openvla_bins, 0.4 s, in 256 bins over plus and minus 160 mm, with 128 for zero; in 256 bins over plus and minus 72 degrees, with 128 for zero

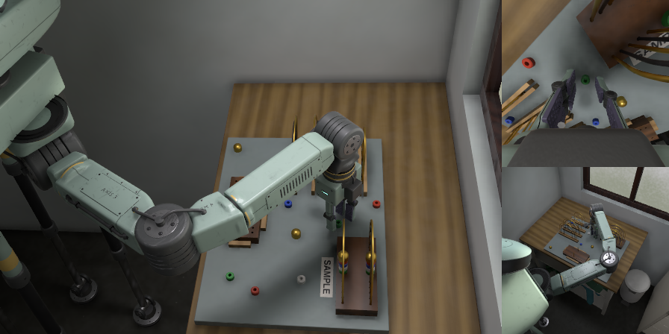R 185 106 1343, 10 67 74, -69 58 -43, 34. Base. Camera 1126, -10 -67 -74

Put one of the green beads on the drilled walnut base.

129 132 133 128 128 128 72 128 128 128
